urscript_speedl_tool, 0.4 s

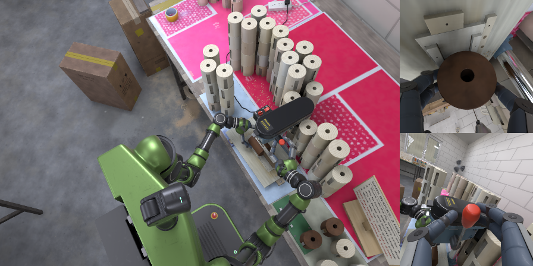R 198 1198 468, -9 0 100, 87 -49 8, 31, tips 0 -24 145, 12 23 147, -12 23 146. L 121 1511 606, 62 61 -50, 78 -43 45, 74, tips 0 46 145, 12 -46 146, -12 -45 146. Base. Camera 2319, -12 91 40, 99 13 0

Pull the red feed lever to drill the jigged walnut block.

speedl(in_tool([-0.013, -0.134, -0.051, 0.00, -0.01, -0.66]), a=5) # right
rq_move(194) # right
set_thumb([0.000, 0.000, 0.000]) # right
set_index([0.000, 0.000, 0.000]) # right
set_middle([0.000, 0.000, 0.000]) # right
speedl(in_tool([0.000, 0.000, 0.000, 0.00, 0.00, 0.00]), a=5) # left
rq_move(135) # left
set_thumb([0.000, 0.000, 0.000]) # left
set_index([0.000, 0.000, 0.000]) # left
set_middle([0.000, 0.000, 0.000]) # left
set_base([0.000, 0.000, 0.000])
